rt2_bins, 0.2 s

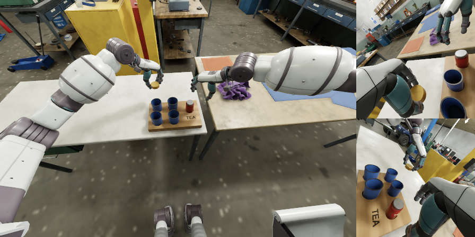R 652 -180 964, 9 8 -99, 69 71 12, 72, tips 22 12 153, 30 104 154, 6 104 154. L 754 80 968, 0 1 -100, -65 76 0, 43, tips 21 -24 153, 30 -89 154, 6 -85 155. Base. Camera 178 -7 1444, 55 -5 -83, -9 -100 0

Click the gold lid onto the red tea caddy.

0 133 111 125 138 119 144 99 128 128 128 128 128 128 128 128 128 119 111 128 128 128 128 196 128 128 128 128 128 128 128 128 128 128 128 128
